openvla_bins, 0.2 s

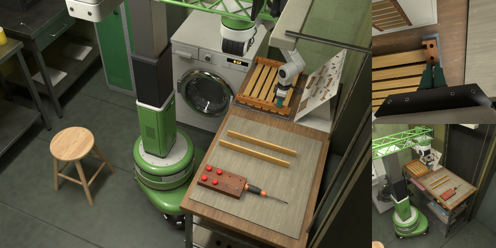R 502 -108 1960, 1 68 73, -39 68 -62, 8. Base. Camera 2311, -1 -68 -73

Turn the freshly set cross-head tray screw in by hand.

128 128 128 128 128 128 62 128 128 128
